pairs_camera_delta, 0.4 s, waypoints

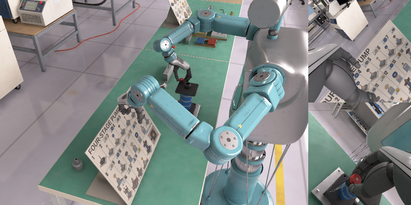R 142 -121 1448, 0 79 62, 99 9 -11, 20, tips 15 30 125, 24 66 126, 6 64 126. L -84 51 1032, 8 71 70, 79 38 -48, 44, tips 15 -6 124, 15 -87 125, 6 -44 74. Base. Camera 1783, 0 -79 -62

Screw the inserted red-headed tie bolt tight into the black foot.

R: position x=+0 y=+0 z=+0 rotation rx=-0.1 ry=+25.0 rz=+19.6 grip=-19 thumb thumb_x=+1 thumb_y=+12 thumb_z=-3 index index_x=-2 index_y=-10 index_z=-2 middle middle_x=+0 middle_y=-8 middle_z=-2 | L: position x=+0 y=+0 z=+0 grip=-1 thumb thumb_x=+0 thumb_y=+0 thumb_z=+0 index index_x=+0 index_y=+0 index_z=+0 middle middle_x=+0 middle_y=+0 middle_z=+0 | base forward=+0 left=+0 turn_left=+0.0
